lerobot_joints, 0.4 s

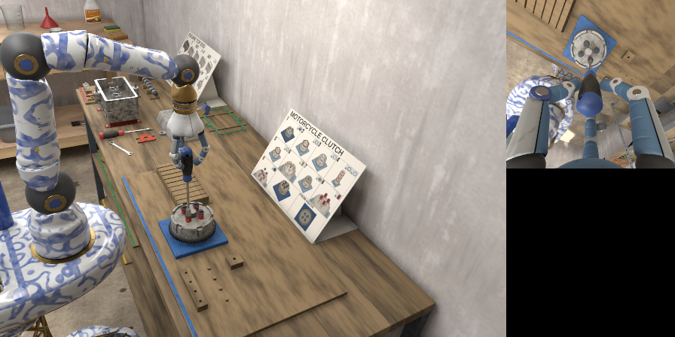R joints 3 -3 -9 109 -1 74 83, 392 -76 307, 1 -1 -100, -8 -100 1, 34, tips 0 -25 147, 21 12 147, -22 13 147. Torso joints 534. Base. Camera -36 -923 919, 51 66 -56, 82 -57 7
{"j1.pos": 2.8, "j2.pos": -3.3, "j3.pos": -9.4, "j4.pos": 109.3, "j5.pos": -0.9, "j6.pos": 73.5, "j7.pos": 82.6, "grip.pos": 24, "thumb_x.pos": 0.0, "thumb_y.pos": -24.9, "thumb_z.pos": 146.8, "index_x.pos": 21.4, "index_y.pos": 12.2, "index_z.pos": 146.7, "middle_x.pos": -21.5, "middle_y.pos": 12.7, "middle_z.pos": 147.0, "t1.pos": 534.4, "forward.pos": 0.0, "left.pos": 0.0, "turn_left.pos": 0.0}

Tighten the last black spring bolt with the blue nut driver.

{"j1.pos": 2.8, "j2.pos": -3.3, "j3.pos": -9.4, "j4.pos": 109.3, "j5.pos": -0.9, "j6.pos": 73.5, "j7.pos": 82.9, "grip.pos": 10, "thumb_x.pos": 0.0, "thumb_y.pos": -18.2, "thumb_z.pos": 146.8, "index_x.pos": 16.4, "index_y.pos": 9.3, "index_z.pos": 146.7, "middle_x.pos": -16.5, "middle_y.pos": 9.7, "middle_z.pos": 147.0, "t1.pos": 534.4, "forward.pos": -0.1, "left.pos": 0.0, "turn_left.pos": 0.0}
